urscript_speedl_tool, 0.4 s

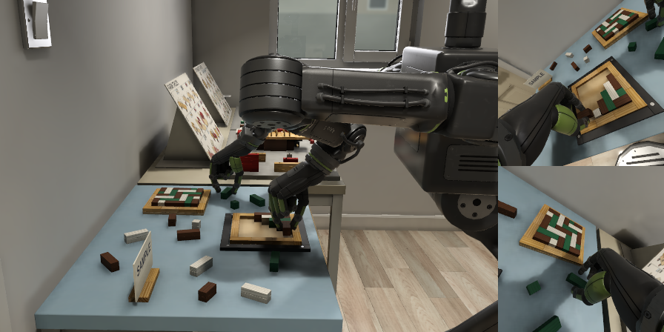R -57 396 1144, 0 100 0, -95 0 32, 15, tips 15 25 124, 15 68 125, 6 43 74, -10 40 66, -21 39 60. L 80 379 876, 0 100 0, 100 0 6, 4, tips 15 -33 124, 16 -59 125, 7 -45 63, -10 -42 56, -22 -41 51. Base. Camera 419, 0 28 96, 100 -1 0

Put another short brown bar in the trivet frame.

speedl(in_tool([0.000, 0.000, 0.004, 0.00, 0.00, 0.00]), a=5) # right
rq_move(214) # right
set_thumb([0.000, 0.000, 0.000]) # right
set_index([0.000, 0.000, 0.000]) # right
set_middle([0.000, 0.000, 0.000]) # right
set_ring([0.000, 0.000, 0.000]) # right
set_little([0.000, 0.000, 0.000]) # right
speedl(in_tool([0.008, 0.001, 0.018, 0.00, 0.00, 0.00]), a=5) # left
rq_move(255) # left
set_thumb([0.000, 0.000, 0.000]) # left
set_index([0.000, 0.000, 0.000]) # left
set_middle([0.000, 0.000, 0.000]) # left
set_ring([0.000, 0.000, 0.000]) # left
set_little([0.000, 0.000, 0.000]) # left
set_base([0.000, 0.000, 0.000])
